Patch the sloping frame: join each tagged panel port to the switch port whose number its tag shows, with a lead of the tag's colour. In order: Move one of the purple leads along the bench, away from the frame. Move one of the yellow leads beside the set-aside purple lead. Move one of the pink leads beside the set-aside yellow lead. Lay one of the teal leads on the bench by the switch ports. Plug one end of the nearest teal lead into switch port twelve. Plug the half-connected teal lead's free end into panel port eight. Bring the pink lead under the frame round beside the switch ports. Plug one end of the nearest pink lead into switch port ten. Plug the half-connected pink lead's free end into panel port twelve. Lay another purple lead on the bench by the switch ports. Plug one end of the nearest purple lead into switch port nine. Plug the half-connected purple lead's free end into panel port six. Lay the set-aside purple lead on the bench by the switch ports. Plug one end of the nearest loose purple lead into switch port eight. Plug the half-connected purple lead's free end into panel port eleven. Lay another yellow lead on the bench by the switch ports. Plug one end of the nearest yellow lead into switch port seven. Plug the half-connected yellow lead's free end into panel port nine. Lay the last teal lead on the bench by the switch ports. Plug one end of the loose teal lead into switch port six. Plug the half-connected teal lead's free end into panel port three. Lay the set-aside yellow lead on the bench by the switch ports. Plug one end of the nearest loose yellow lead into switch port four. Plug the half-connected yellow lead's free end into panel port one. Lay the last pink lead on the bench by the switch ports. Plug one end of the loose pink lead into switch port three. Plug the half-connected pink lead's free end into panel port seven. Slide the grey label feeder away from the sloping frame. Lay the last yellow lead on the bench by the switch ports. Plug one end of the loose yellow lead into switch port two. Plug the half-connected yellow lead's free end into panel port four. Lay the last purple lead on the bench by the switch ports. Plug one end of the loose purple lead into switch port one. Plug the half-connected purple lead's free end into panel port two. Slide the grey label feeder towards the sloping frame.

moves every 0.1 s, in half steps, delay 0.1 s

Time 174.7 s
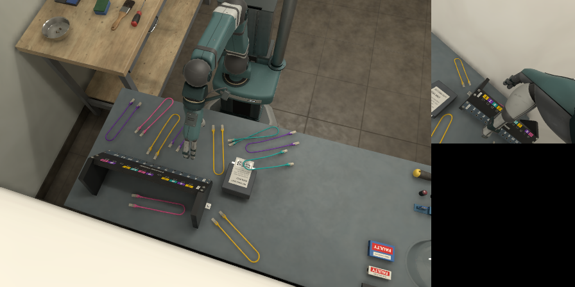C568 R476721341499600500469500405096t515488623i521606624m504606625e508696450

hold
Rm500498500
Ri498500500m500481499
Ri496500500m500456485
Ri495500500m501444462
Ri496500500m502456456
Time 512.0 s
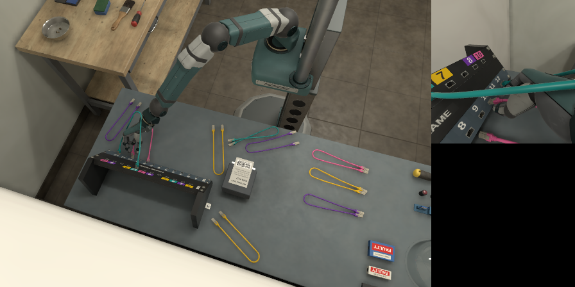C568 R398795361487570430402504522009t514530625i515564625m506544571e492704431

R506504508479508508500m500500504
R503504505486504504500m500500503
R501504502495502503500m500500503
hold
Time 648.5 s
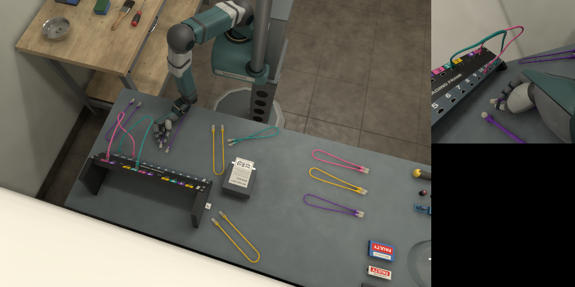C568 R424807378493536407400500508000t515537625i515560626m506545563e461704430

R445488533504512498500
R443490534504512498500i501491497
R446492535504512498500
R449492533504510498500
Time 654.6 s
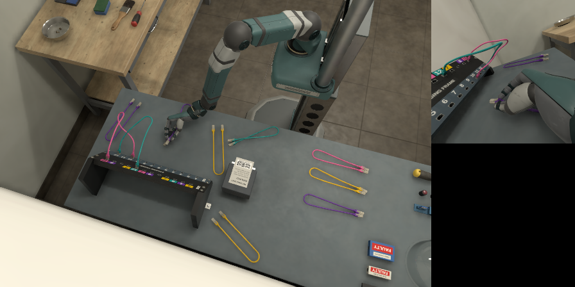C568 R435804380465540415408502539001t515536625i516559626m506545563e513704430

hold
hold
hold
hold
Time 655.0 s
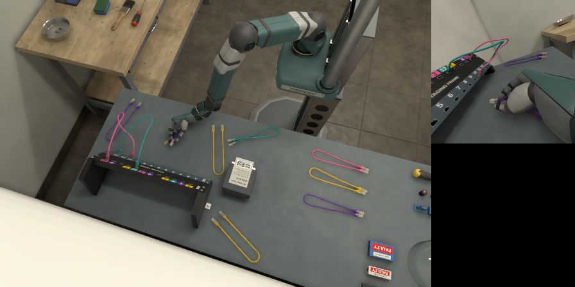C568 R440804379465540415408502539001t515536625i516559626m506545563e516704429

hold
hold
R488494497504500500500
R473488490506498499500
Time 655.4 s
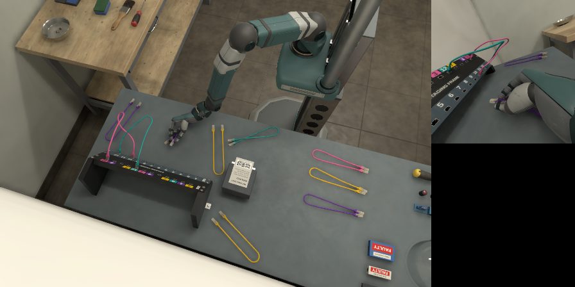C568 R440804378465540415408502539001t515536625i516559626m506545563e516704429

R457482485510498498500
R448480483513498499500
R440476482515496499500t500510497i501490497
R436476481517496499500
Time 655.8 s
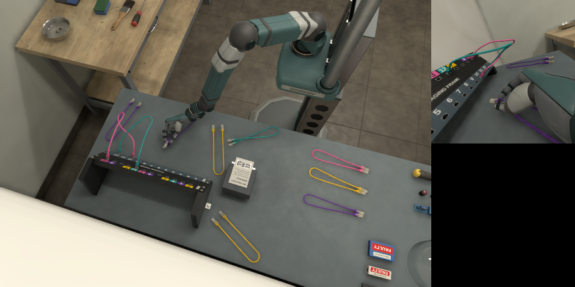C568 R433801375467546418407500537001t515536625i516559626m506545563e516703429

R436476481516496497500t501512496i502489496
R438476481516496497500t501513496i502487496
R439476478514496498500t502515495i503485495
R441476477514494498500t502516494i503484494
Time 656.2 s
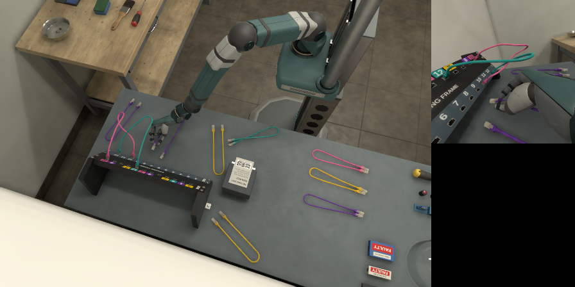C568 R420797371470556423406497534000t514537625i516559626m506545563e515705430

R454484473t503517494i503482494
R470492470504496500500
R484498470503496501500
R490498474t502512496i501487495
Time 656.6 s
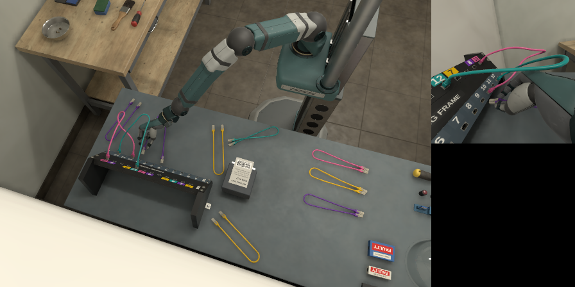C568 R411793366473561426405496531000t514537624i517559626m506545563e514710429

R495498485t502508498i500491497
hold
hold
R501500502500500500500
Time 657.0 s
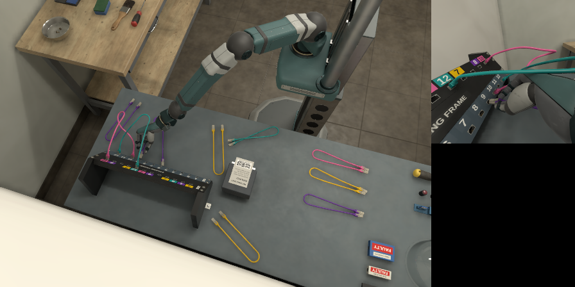C568 R409793361474562426405496529000t514537625i515560626m506545563e513713427

R500500500
hold
hold
R497498499502500495500
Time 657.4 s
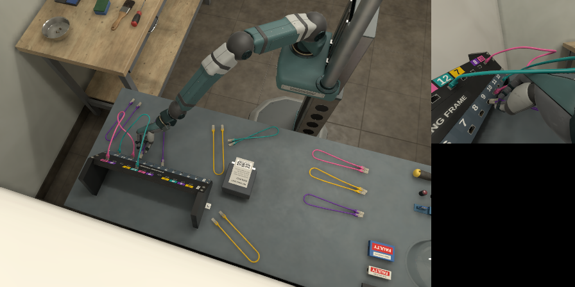C568 R409793361474562426405496529001t514537625i515560626m506545563e513713427

R494498501506500489500
R493496499509500482500
R493498499509500482500
R495500494506500489500
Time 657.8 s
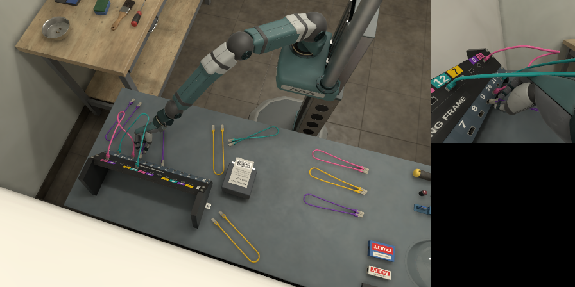C568 R408793361479566428404502530001t514537625i515560626m506545563e513713427

R495506494
R497504495
hold
hold
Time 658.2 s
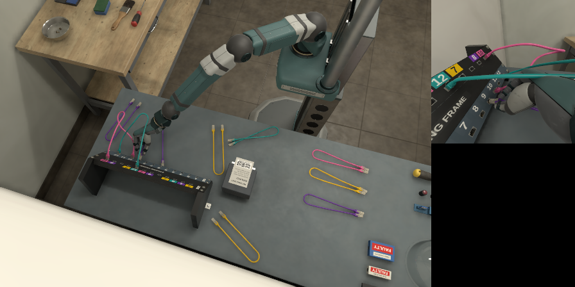C568 R407794360483569430405506530001t514537625i515560626m506545563e513715427

hold
hold
R500500500499500498500
R499500498
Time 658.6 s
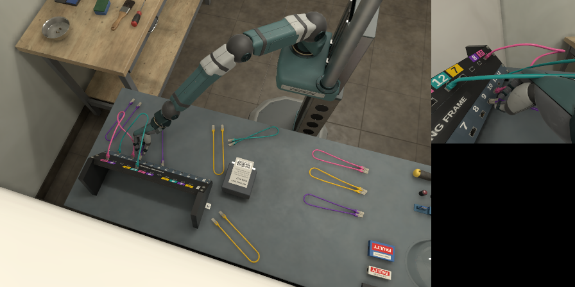C568 R407794360483569430405506530001t514537625i515560626m506545563e513715427

R499502498501500497500
hold
hold
hold
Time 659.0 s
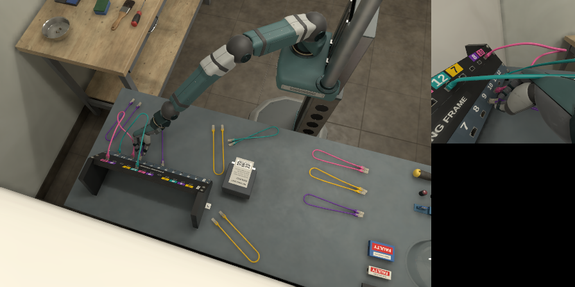C568 R407794359483570430405507530001t514537625i515560626m506545563e513716427

R500500500
R499500498
hold
hold
hold
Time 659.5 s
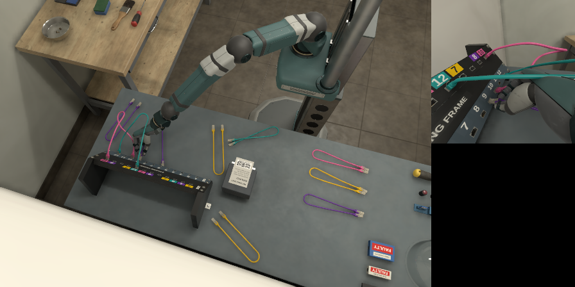C568 R407794359484570430405507530001t514537625i515560626m506545563e513717426

hold
R499500498
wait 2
R498502501
hold
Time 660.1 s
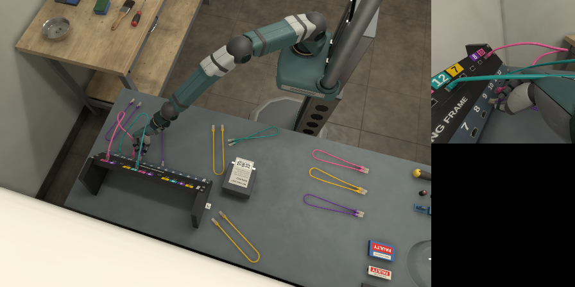C568 R407794359484570430405507530001t514537625i515560626m506545563e513717426

R500502500
R499502498t503509497m500500501
hold
Rt502510497i502489497
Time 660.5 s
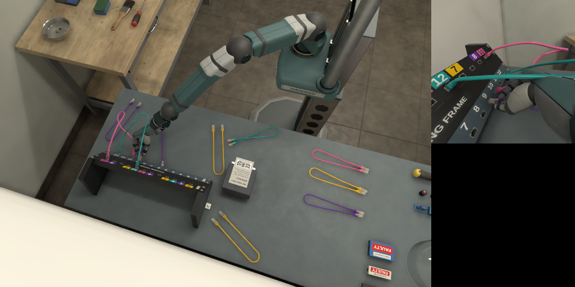C568 R407795359483570430405507530001t514537625i515560626m506545563e513717426

Rt502511497i502488496
Rt502513496i502486495m500500499
Rt502515495i502485494
Rt503516494i503484494
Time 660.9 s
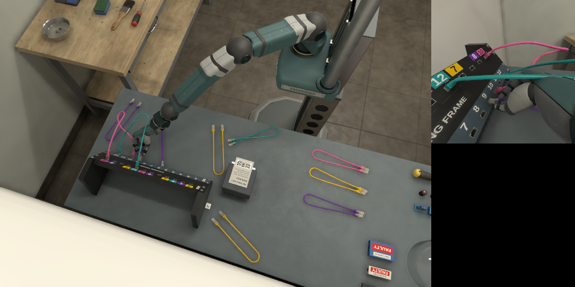C568 R407795359483570430405507530000t514536625i516559626m506545564e513718426

Rt503518494i503482494
hold
R499500498503500496500
R496500497507498492500i503482493m500501500
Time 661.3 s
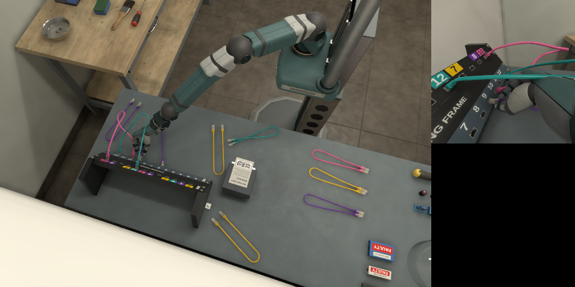C568 R407795359483570430405507530000t514537624i516559626m506544563e513718426

R496498497511496490500
R496498497512494492500
R496498495510494493500
R496498495510494493500
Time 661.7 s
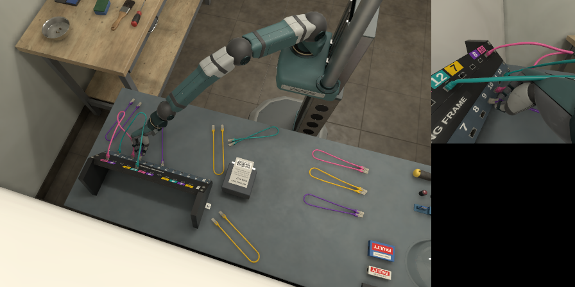C568 R407795359488574434405510528000t513537625i516558626m506545563e512720426

R497498495508496494500
R497500495506496495500
R499500494
R498502492
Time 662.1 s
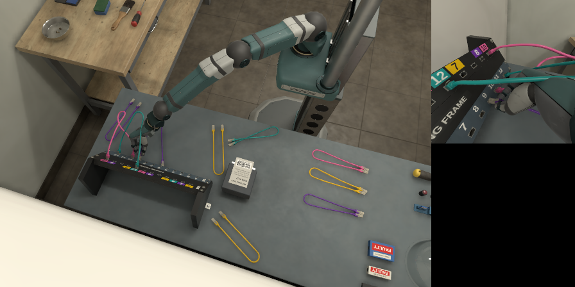C568 R406794359494578438404513526000t513536625i516558626m506545563e512723426

hold
R498504492
hold
hold
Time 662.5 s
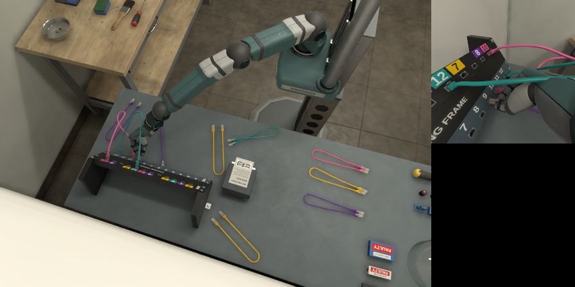C568 R406794359494579439404513526000t512536625i516558626m506545563e512725426

hold
hold
hold
R501500497
R504496503500500500500
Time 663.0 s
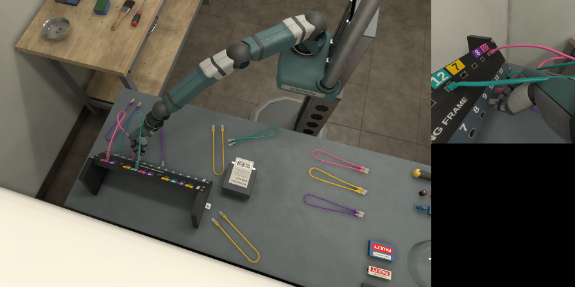C568 R406794359494579439404513526000t512536625i516558626m506545563e512725426

R506496508495504504500
R508496512489506510500
R510498513484508512500t503514496i502487496
R510500511482508513500t503510497i502491497
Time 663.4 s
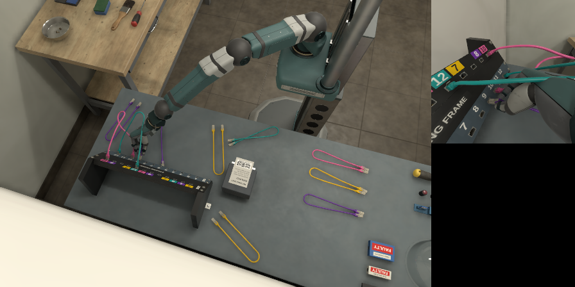C568 R407793360491576436404511527000t513536625i516558626m506545563e512719427

R504504505487506510500
R501506497
Ri501490497m500500501
R500502496
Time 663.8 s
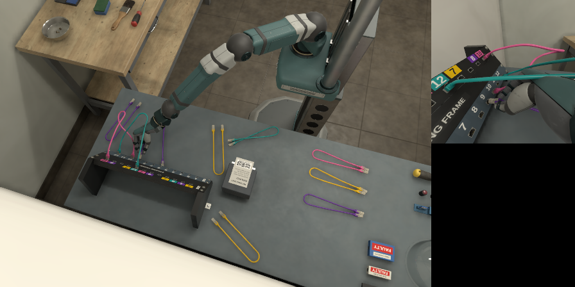C568 R407794360483569430405507530001t514536625i516559626m506545563e513715427

R499500498500500500500
hold
hold
hold
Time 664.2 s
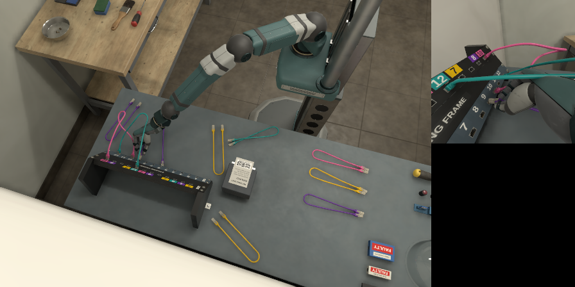C568 R407794360483569430405507530001t514537625i516560626m506545563e513716427

hold
R500500500504496500500
R499500498509494500500
hold
